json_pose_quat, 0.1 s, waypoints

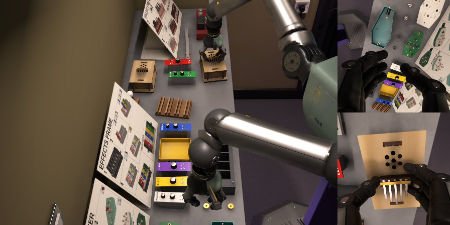R 96 -791 85, -3 -5 -100, -95 32 1, 51, tips 0 -33 145, 23 26 146, 0 36 147, -23 29 146. L 563 -3 328, 0 0 -100, 98 -18 0, 22, tips 0 21 145, 23 -19 147, 0 -19 147, -23 -19 147. Base. Camera 819 468 1304, -23 -63 -74, -91 41 -6
{"right": {"position": [0.096, -0.791, 0.085], "rotation": [0.028, 0.581, -0.813, 0.011], "gripper": 0.051, "thumb": [0.000, -0.033, 0.145], "index": [0.023, 0.026, 0.146], "middle": [0.000, 0.036, 0.147], "ring": [-0.023, 0.029, 0.146]}, "left": {"position": [0.563, -0.003, 0.328], "rotation": [0.000, -0.767, -0.642, 0.001], "gripper": 0.022, "thumb": [0.000, 0.021, 0.145], "index": [0.023, -0.019, 0.147], "middle": [0.000, -0.019, 0.147], "ring": [-0.023, -0.019, 0.147]}, "base": [0.000, 0.000, 0.000]}

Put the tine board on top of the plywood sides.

{"right": {"rotation": [0.032, 0.581, -0.813, 0.010], "gripper": 0.057, "thumb": [0.000, -0.036, 0.145], "index": [0.023, 0.029, 0.146], "middle": [0.000, 0.040, 0.147], "ring": [-0.023, 0.033, 0.146]}, "left": {"position": [0.563, -0.003, 0.329], "thumb": [0.000, 0.021, 0.144], "index": [0.023, -0.019, 0.146], "middle": [0.000, -0.019, 0.146]}}
